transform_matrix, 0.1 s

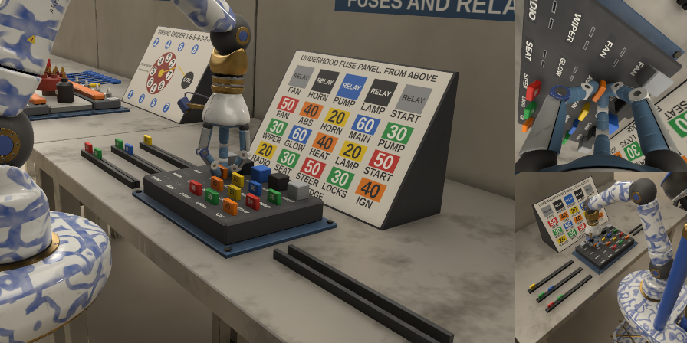R 462 19 939, -6 -1 -100, 100 -1 -6, 3, tips 0 -12 145, 5 7 143, -5 7 143. Base. Camera -113 -846 1258, 58 76 -29, 80 -60 3
matrix: 0.010 0.998 -0.056 0.462 1.000 -0.010 -0.009 0.019 -0.010 -0.056 -0.998 0.939; gripper: 0.003; thumb: 0.000 -0.012 0.145; index: 0.005 0.007 0.143; middle: -0.005 0.007 0.143
base: 0.000 0.000 0.000

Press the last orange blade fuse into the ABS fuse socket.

matrix: 0.010 0.999 -0.053 0.463 1.000 -0.010 -0.010 0.019 -0.010 -0.053 -0.999 0.939; gripper: 0.010; thumb: 0.000 0.005 0.135; index: -0.011 -0.005 0.130; middle: 0.010 -0.005 0.130
